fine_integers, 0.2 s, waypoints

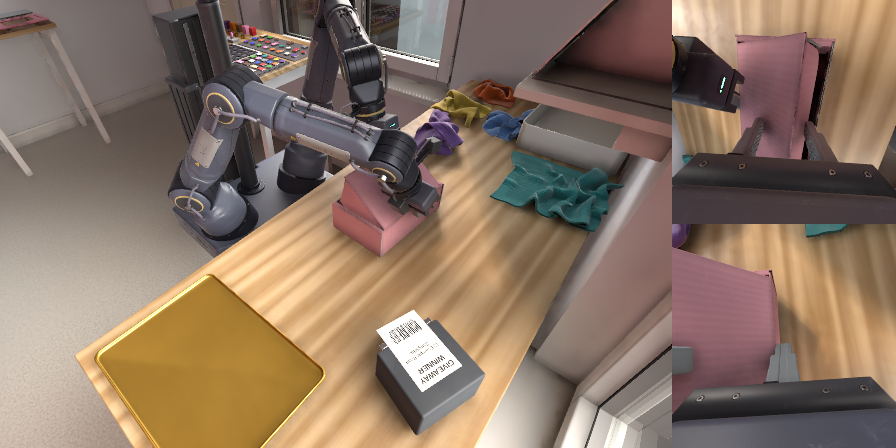R 547 73 72, 0 50 -87, 100 -1 0, 0. L 435 76 129, 27 0 -96, -96 1 -27, 55. Base. Camera 854 -476 606, -52 51 -68, 72 70 -3
54702,7288,7192,-19388,-19194,-5163,0,43510,7571,12920,-20648,20847,-2863,5473,0,0,0

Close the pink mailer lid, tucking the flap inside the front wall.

54666,7296,7180,-19384,-19195,-5148,16,43149,7636,11925,-20190,20385,-3621,5173,0,4,-1
